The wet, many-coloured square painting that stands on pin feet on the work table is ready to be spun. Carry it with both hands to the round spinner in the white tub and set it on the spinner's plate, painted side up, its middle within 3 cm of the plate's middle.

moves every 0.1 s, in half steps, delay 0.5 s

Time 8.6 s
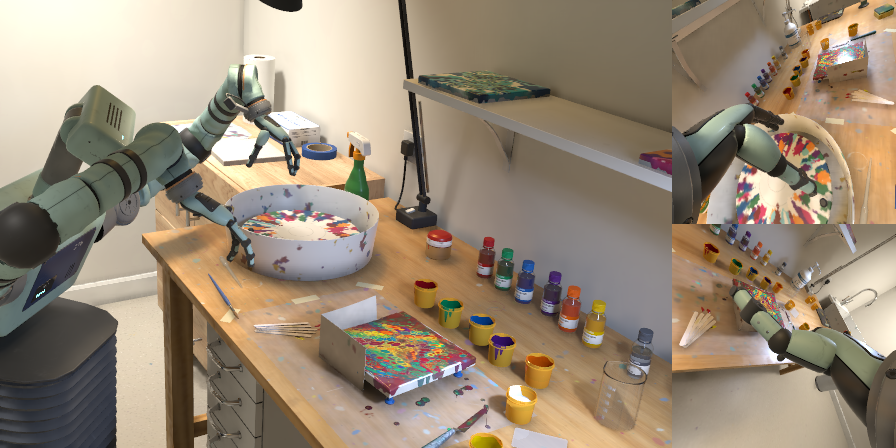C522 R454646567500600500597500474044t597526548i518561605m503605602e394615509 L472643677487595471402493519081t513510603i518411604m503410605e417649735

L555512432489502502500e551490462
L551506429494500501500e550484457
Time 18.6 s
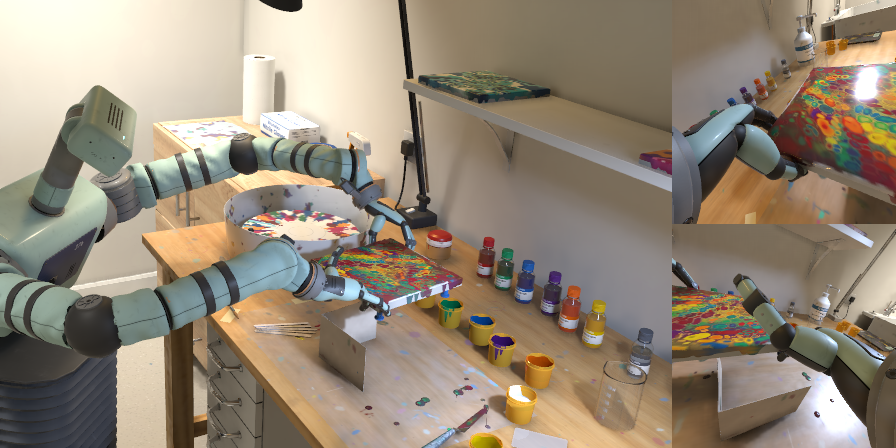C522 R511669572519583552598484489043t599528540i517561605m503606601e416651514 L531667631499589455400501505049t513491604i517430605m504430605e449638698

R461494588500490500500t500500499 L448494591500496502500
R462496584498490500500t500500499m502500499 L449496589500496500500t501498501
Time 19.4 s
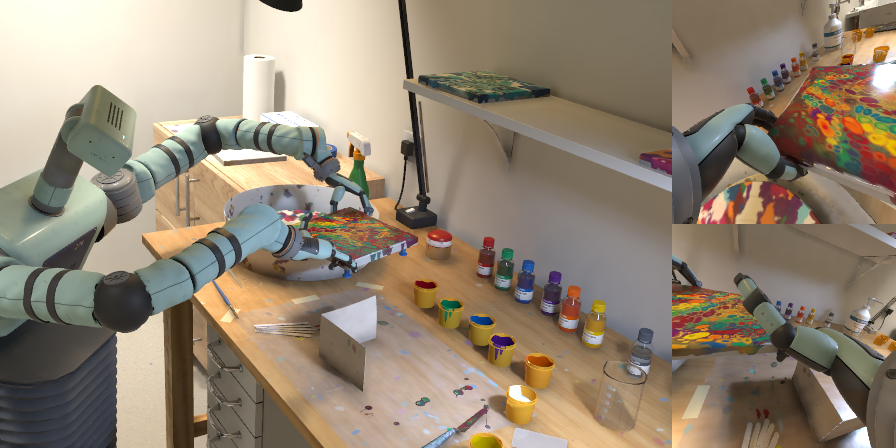C522 R497669612511584553599485503042t599528539i518560605m503605601e423648529 L511667673503589454400501495048t512491605i518431605m504430605e422638729

R469496579498486498500 L456496585502494502500e450510516
R469496579500486498500 L456494583i500504500m500502500
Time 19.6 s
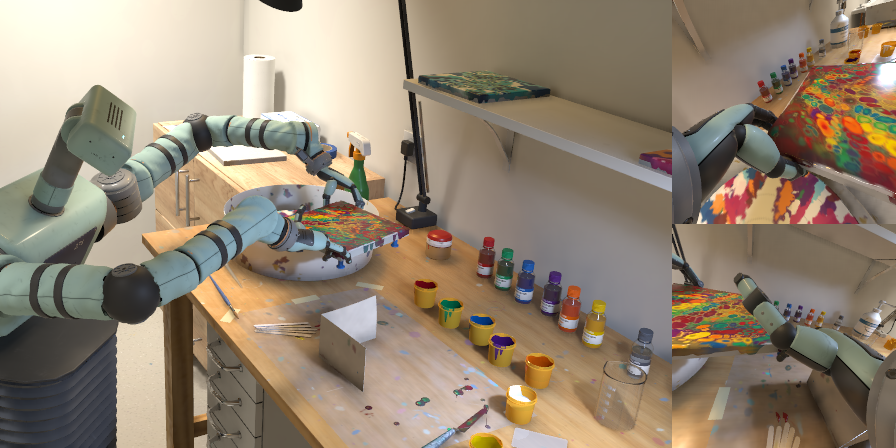C522 R494669621509584554599484507043t599528539i518560605m503606601e425647534 L507667682503589455400500493048t512491605i518430605m504430605e415638733

R468498575500488500500t500500501m502500500 L457496577500496500500t500499500i500503500m500501500
R467498569498490500500 L461498572t501500500i500502500
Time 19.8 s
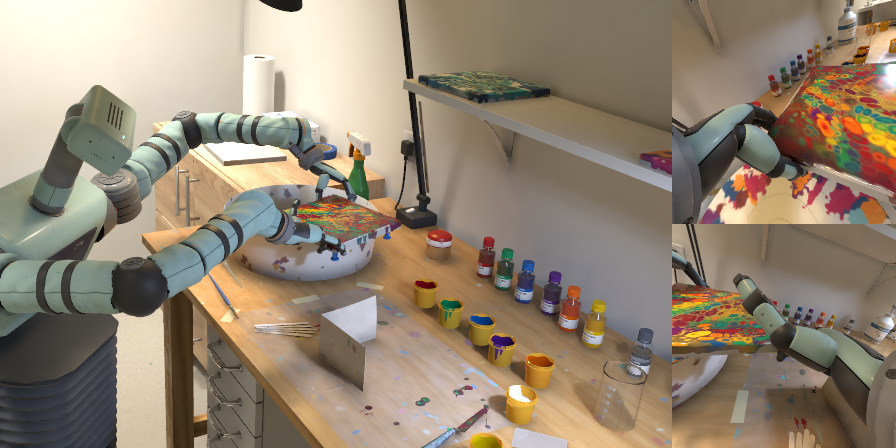C522 R491669630507584554598485511043t599528540i518560605m503606601e426647541 L503667692505589454400501491048t512491605i518431605m504430605e408638736

R467500563500492498500 L462498566502498500500
R466500554t500500499 L464498558t501500500i501501500m500499500
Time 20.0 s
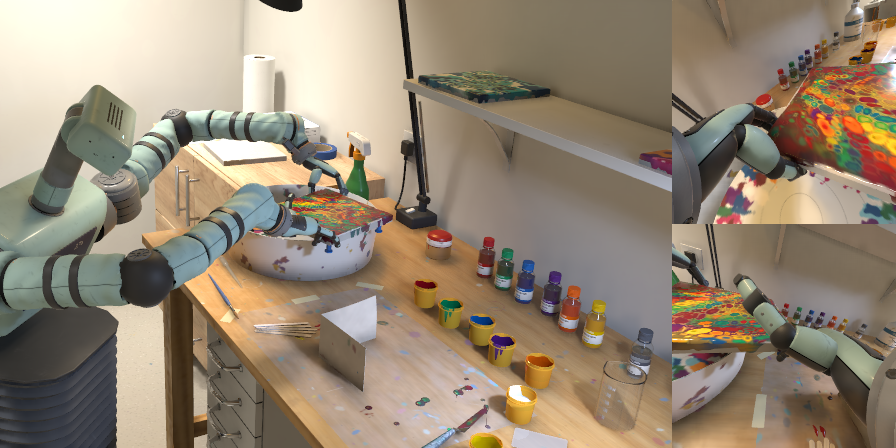C522 R489669639504584553597485516043t599528539i518560605m503606601e427646547 L498668702505589455401500488045t512490604i518432605m504432605e401639738

R468508546500498498500 L466506548t501500500
R469522541e499522536 L469520541
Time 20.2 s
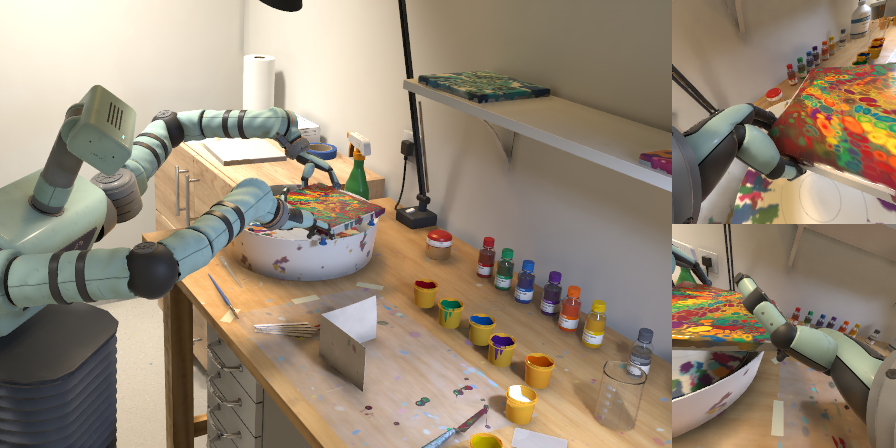C522 R486669648502585553597485521043t599528539i518560605m503606601e428646554 L494668711506589454401500487045t512489604i517432605m504433605e395640740

R475534534500498500500 L477530534t501500500
R485540525t500500501 L486536528
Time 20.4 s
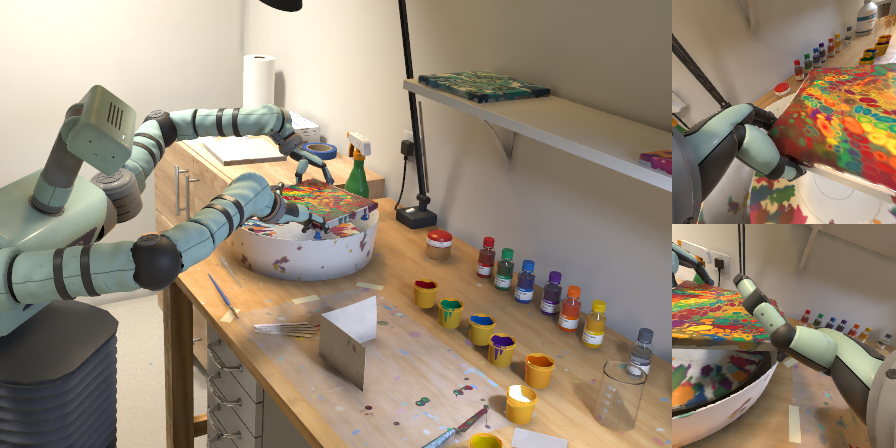C522 R483670656500585553596485523043t599528540i518560605m503606601e428646560 L491668718507589455401500486045t512490604i517432605m504433605e391641740

R492540521 L494538521t501500500
R494538517 L496538518e508510502
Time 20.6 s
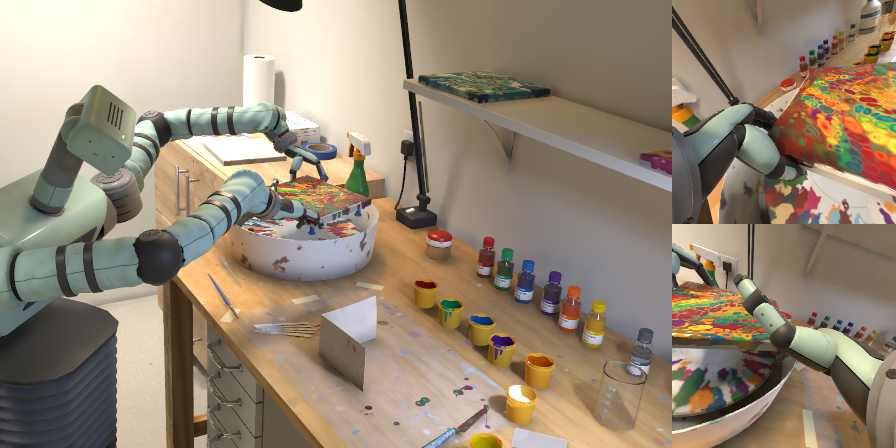C522 R480670660500585553596485524043t599528539i518560605m503606601e427646562 L488669723507589455401500486046t512491604i517432605m504432605e389641741

R495534513t500500499 L497534514e510512502
R496528509t500500499 L498526510e510508502
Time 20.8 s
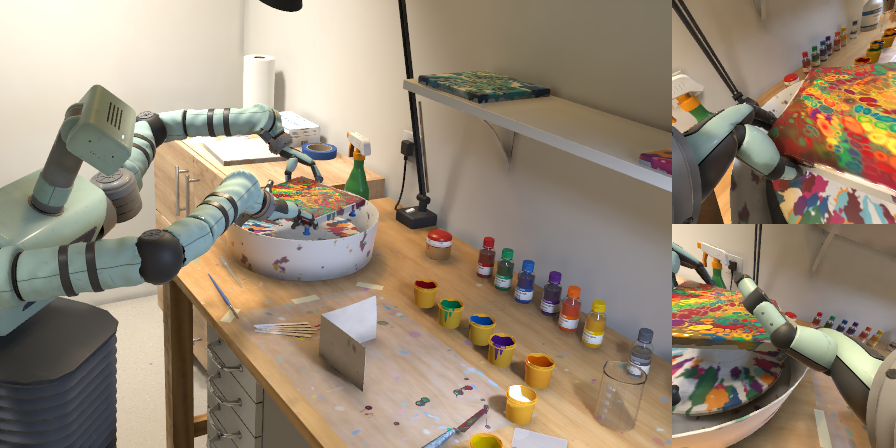C522 R477675665500585553596485524043t599528539i518560605m503606601e427649567 L485673728507589455401500486046t512491604i517432605m504432605e385643741

R495518503 L497518505
R496510501t500500501 L498508502
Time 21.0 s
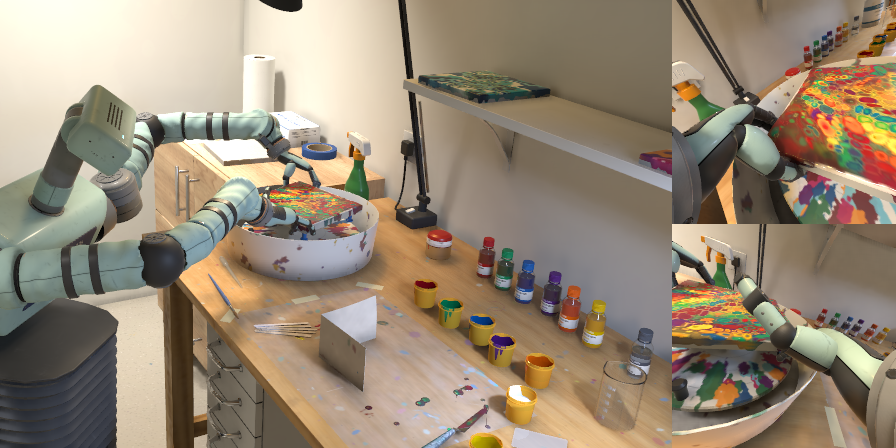C522 R477680668500585553596485524043t599527539i518560605m503606601e427651569 L484678731506589455401500486047t512491604i517432605m504432605e384643741

R496506499 L498504500
hold
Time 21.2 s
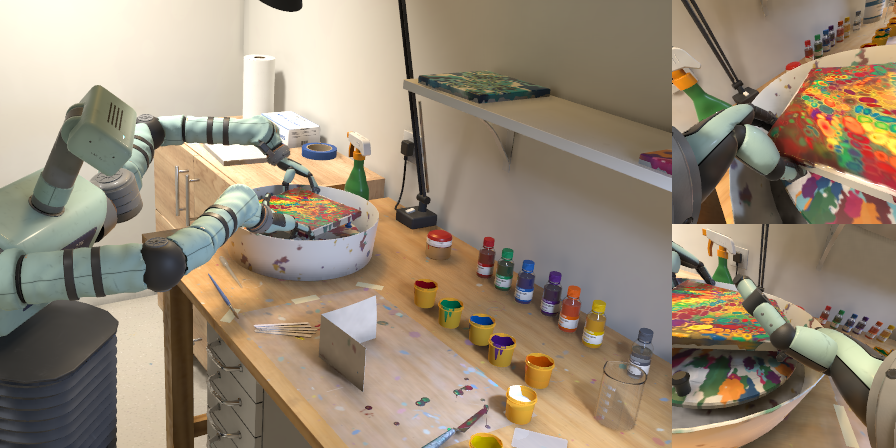C522 R477684670500585553596485524043t599528539i518560605m503606601e427654570 L484682732506589455401500486047t512491604i517432605m504432605e384645742

Rt500500499
hold
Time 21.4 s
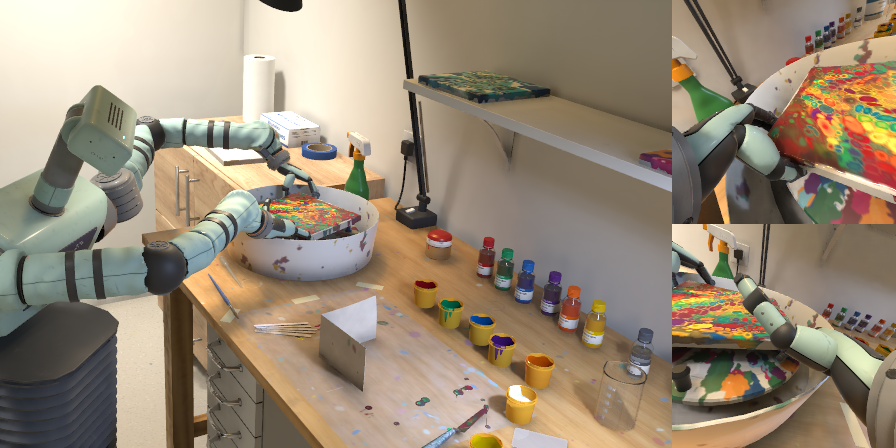C522 R477686670500585553596485524043t599528539i518560605m504607601e427655571 L484685733506589455401500486047t512491604i518432605m504432605e384645742

Rm501499501
Rt500500501
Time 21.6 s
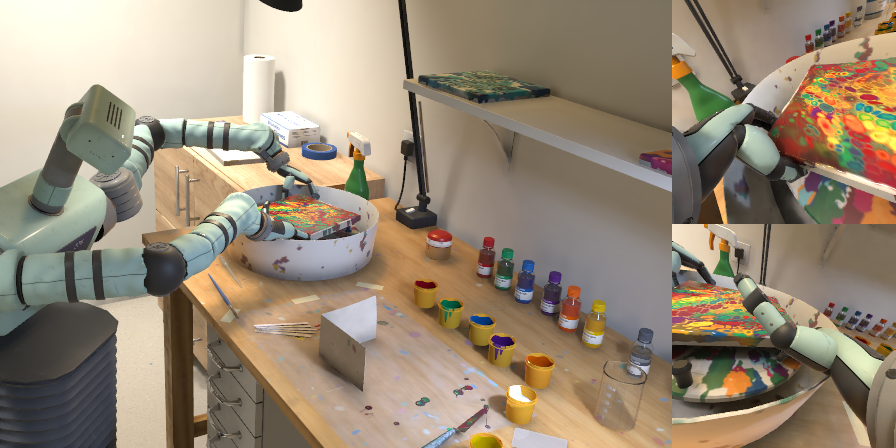C522 R476687670500585553596484525044t599527539i518561605m505607601e427656571 L484685733507589455401500486047t512491604i518432605m504432605e384645742

R498496498
R499496496
Rt500500499m501499500
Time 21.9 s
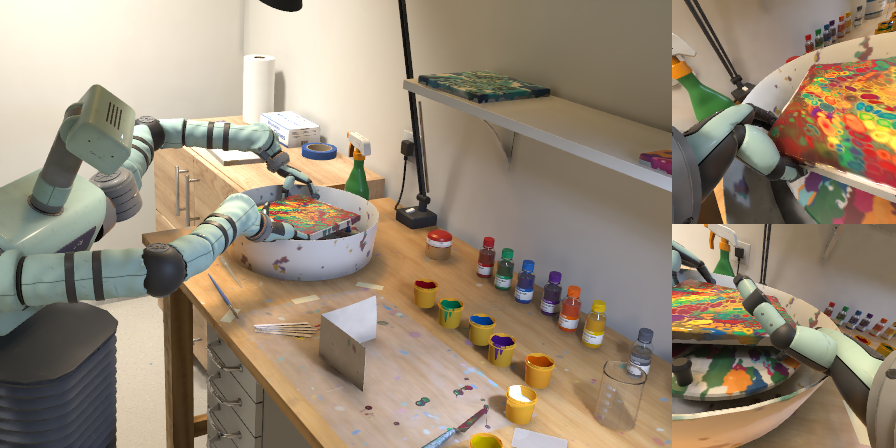C522 R476687670500585553596485525044t599528539i518561605m505607601e427656571 L484685733507589455401501486046t513491604i518432605m504432605e384645742

hold
Li500501500m499500500
hold
R498496498 L498498500m499500501
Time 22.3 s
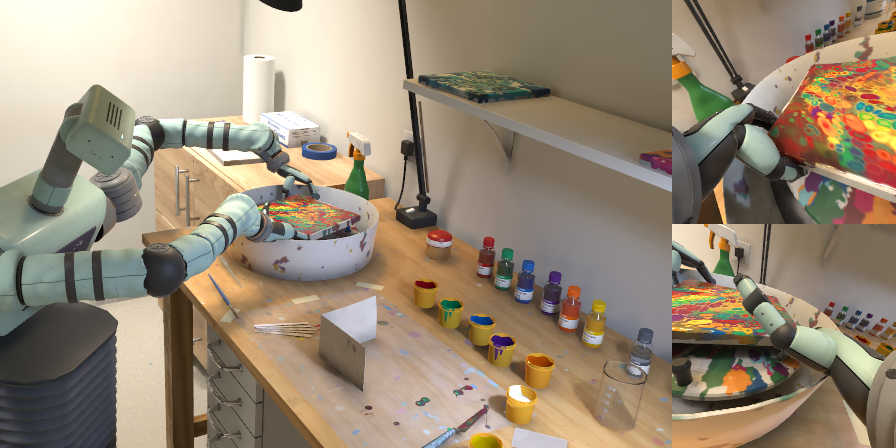C522 R476687670500585553596485525044t599527540i518561605m505606602e427656571 L484685733507589455401501486046t513491604i518432605m504432605e384645742

R499490494 L497492505i500499500m499499501
R499482487t500501500 L498484512t500501500i500497500m500497501
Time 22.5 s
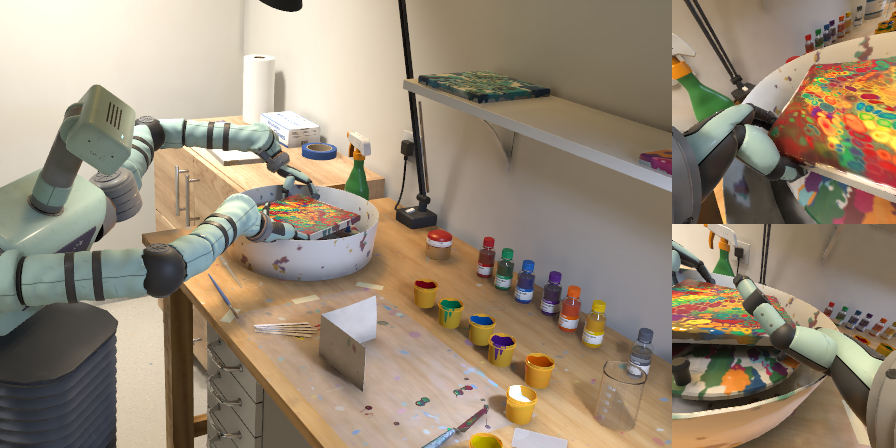C522 R476687670500585553596485525043t599528539i518561605m506606602e427656571 L484685733507589455401501486046t513491604i518432605m504432605e384645742

R499476484 L497478514t500502500i500496500m500496500
R500470480 L495472513i500496500
R498462479 L495464515i500498500m500498500
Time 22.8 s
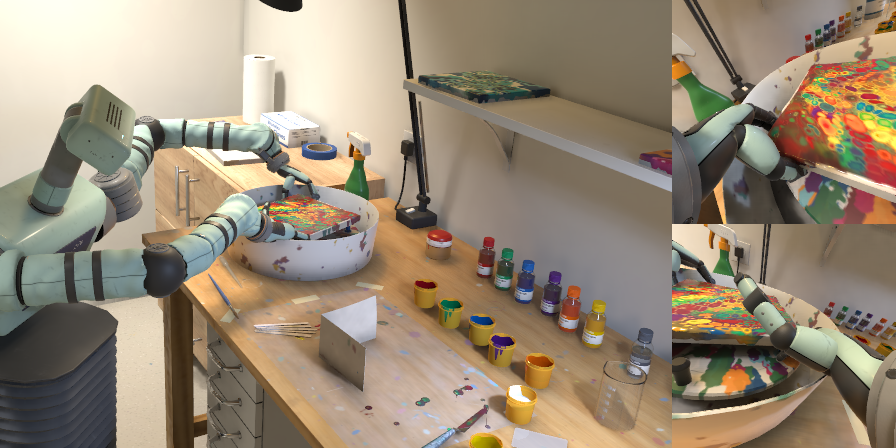C522 R477687670500585553596485525043t599528538i518561605m506606601e427656571 L484686733507589455401501486046t513491604i518433605m504433604e384645742

R498456479t500500501 L496458518
R498450479 L497452516
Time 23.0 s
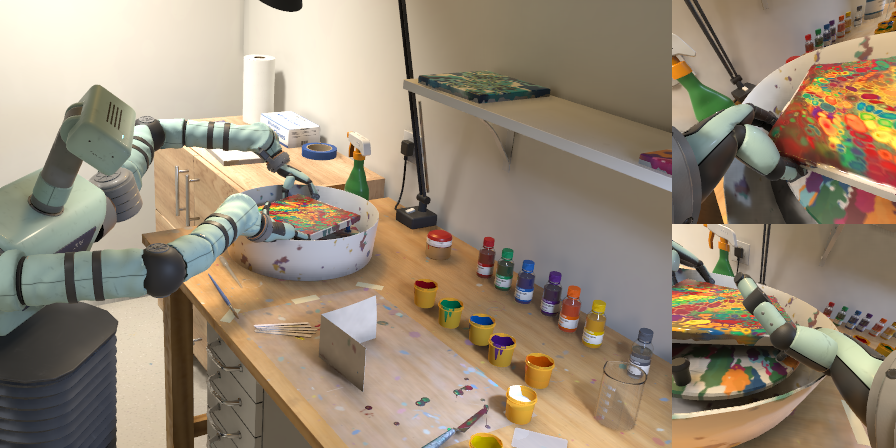C522 R477687669500585553596485525043t599528538i518561605m506606601e427655570 L484685734506589455401500486046t513491604i518432605m503432605e385645742

R500442480 L497446514
R500440469t500499499 L495440513
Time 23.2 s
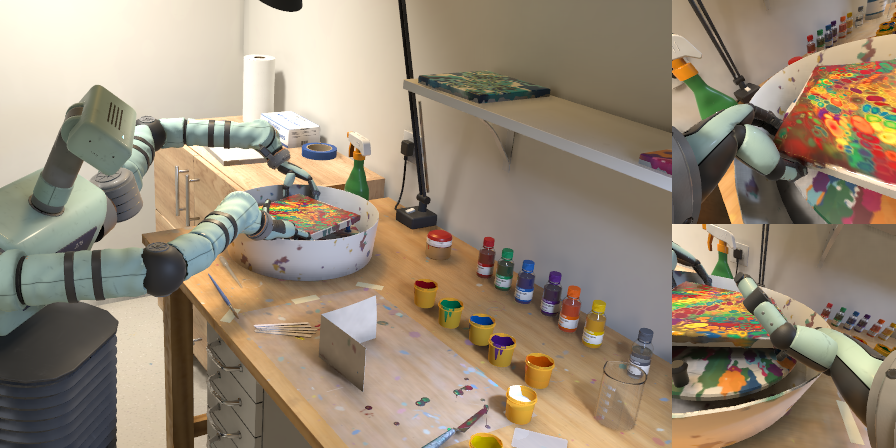C522 R477684667500585553596485525043t599528538i518561605m506606601e428653568 L484683736506589455401500486050t513492604i518430605m504430605e385645742

R503442454 L495436515
R504450442 L498434512
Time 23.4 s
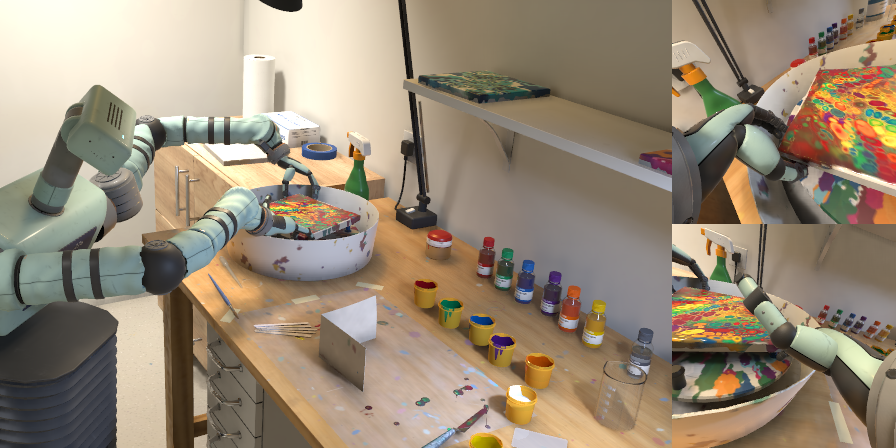C522 R477680665500585553596484525043t599528538i518561605m506606601e428651565 L484679738506589455401500486052t512493604i518429605m504429605e385644742

R505456436t500500501 L498440510
R505466436 L496454509
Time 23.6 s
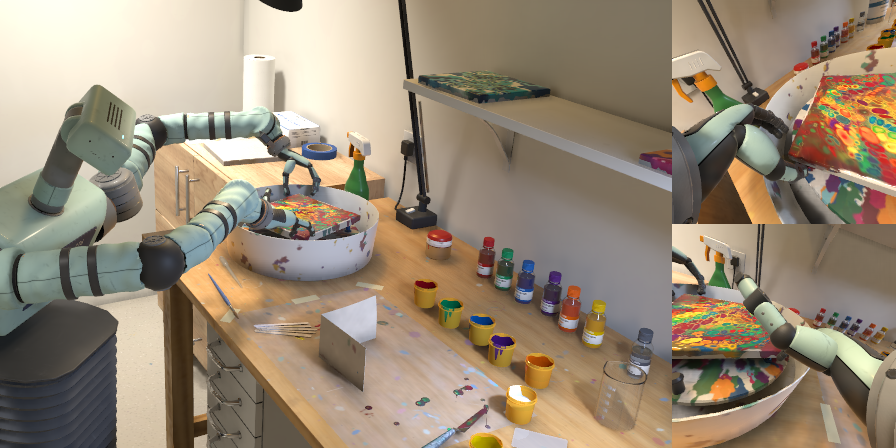C522 R477674663500585553596484525043t599528539i518561605m506606601e427647564 L484674740506589455401500486052t512493604i518429605m504428605e386643741

R504476442 L496466507
R502484453 L497480504
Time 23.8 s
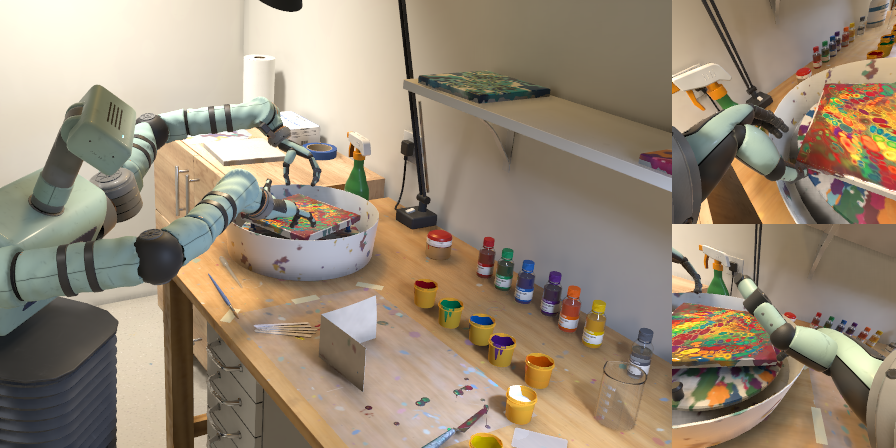C522 R477668659500585553596484525043t599528539i518561605m506606601e427644559 L483667742506589455401500486052t513493604i518429605m504428605e388642741

R501488465t500500499
R500494480
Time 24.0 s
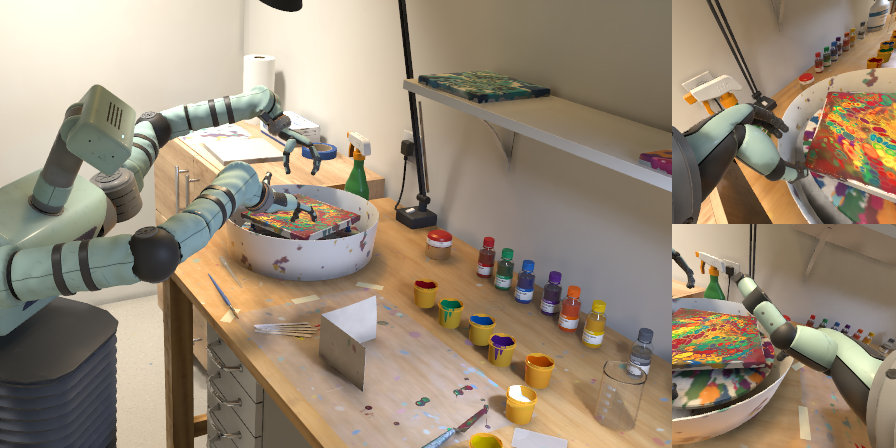C522 R478663653500585553596484524044t599527538i518561605m506606601e427641553 L483660743506589455401500486052t513493604i518429605m504428605e390641741

hold
Rt500500501
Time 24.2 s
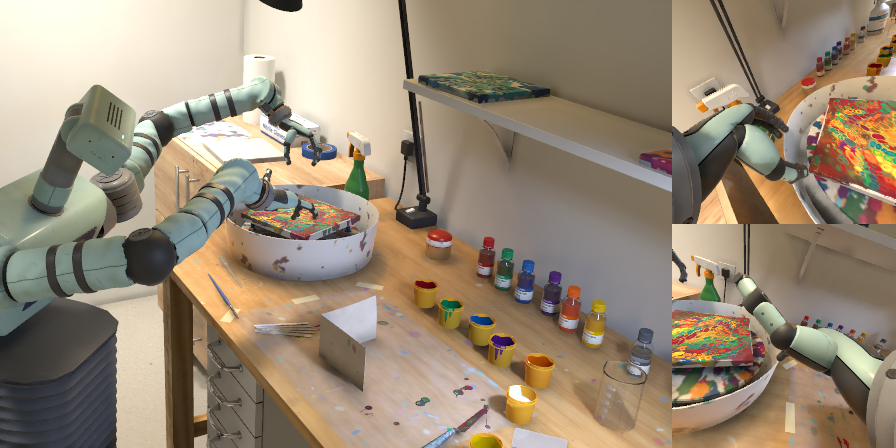C522 R479660646500585553596484524043t599527539i518561605m506606601e426640548 L483656745506589455401500486052t513493604i518429605m504428605e391640740

hold
hold
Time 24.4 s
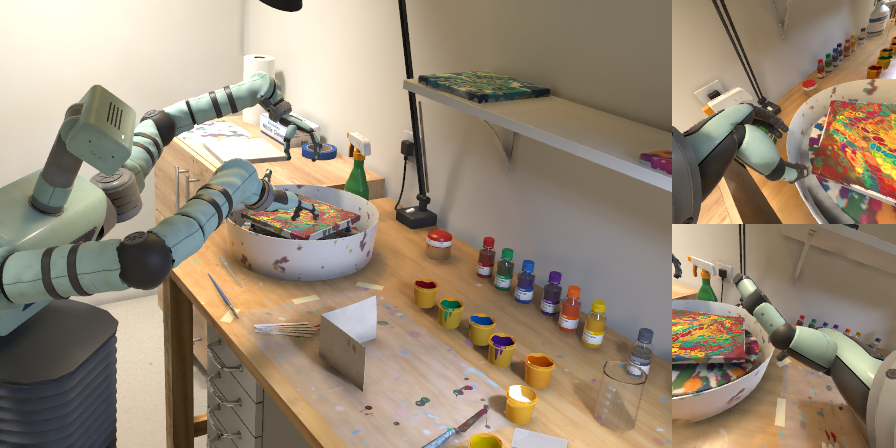C522 R479659642500585553596484525043t599528539i518561605m506606601e426640546 L483655745506589455401500486052t513493604i518429605m504428605e391640740

Rt500500499
L498494498
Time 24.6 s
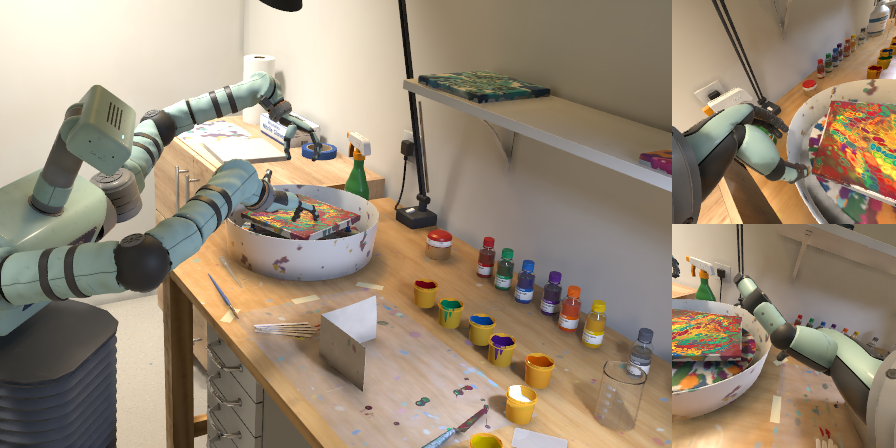C522 R479659640500585553596484525043t599528539i518561605m506606601e426640544 L483655745506589455401500486052t513493604i518429605m504428605e391640740

L499494496
Rt500500501
hold
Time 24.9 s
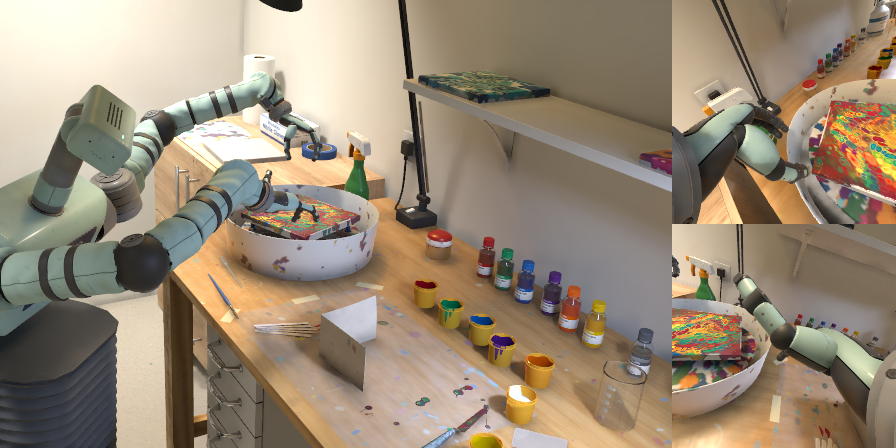C522 R479659640500585553596485525043t599528539i518561605m506606601e426640544 L483655745506589455401500486052t513493604i518429605m504428605e391640740

hold
Rt500500499
Rt500499499
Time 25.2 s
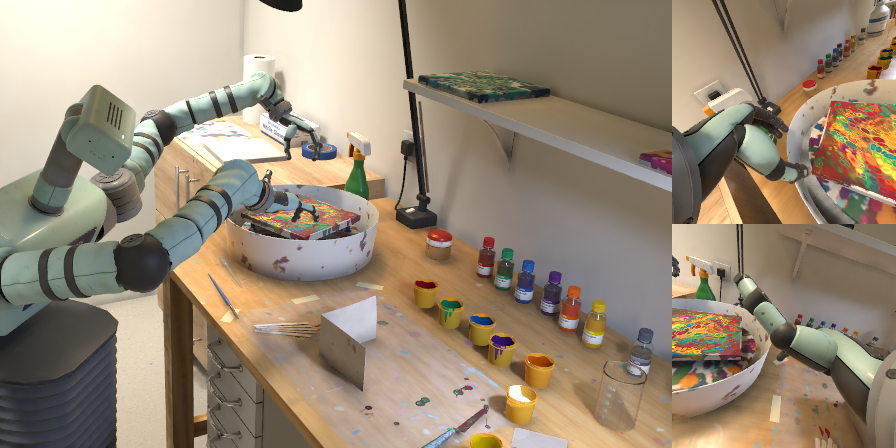C522 R479659640500585553596485525043t599528538i518561605m506606601e426640544 L484655745506589455401500486052t513493604i518429605m504428605e391640740

hold
Rt500500501
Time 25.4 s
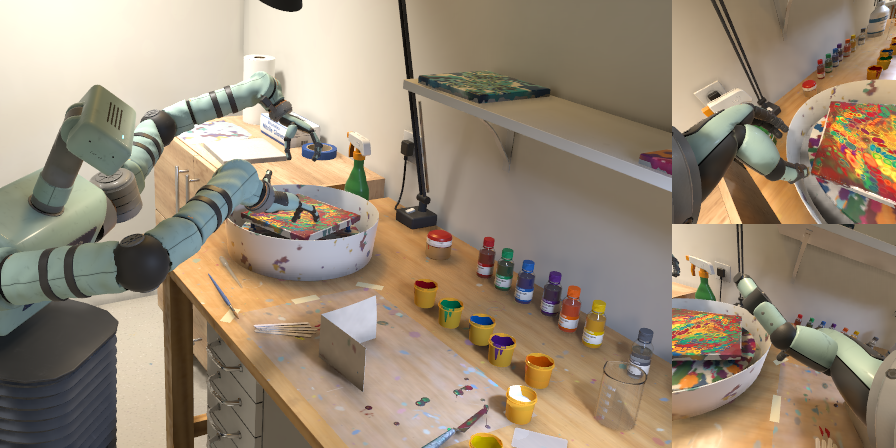C522 R479659640500585553596485525043t599527539i518561605m506606601e426640544 L484655745506589455401500486052t513493604i518429605m504428605e391640740

hold
hold
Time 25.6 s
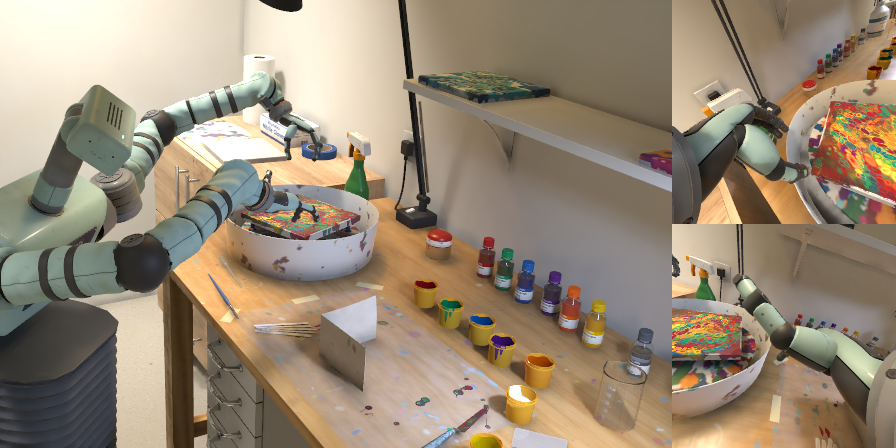C522 R479659640500585553596485525043t599528539i518561605m506606601e426640544 L484655745506589455401500486052t513493604i518429605m504428605e391640740

Rt500500499
hold
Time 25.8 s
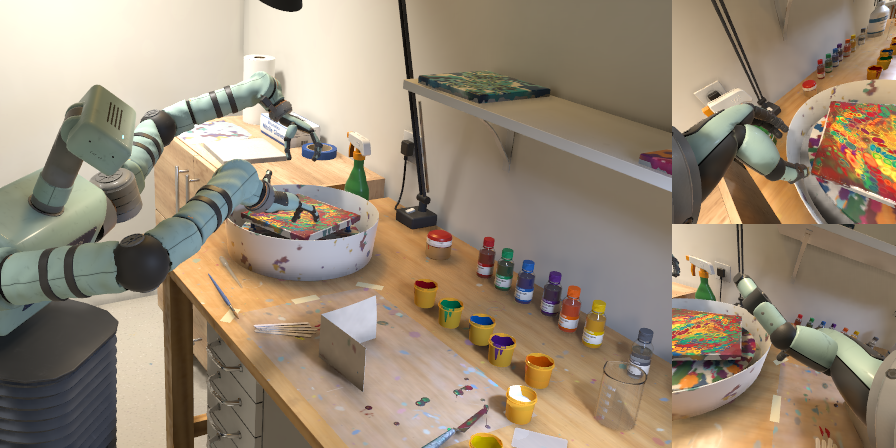C522 R479659640500585553596485525044t599527539i518561605m506606601e426640544 L484655745506589455401500486052t513493604i518429605m504428605e391640740

hold
hold
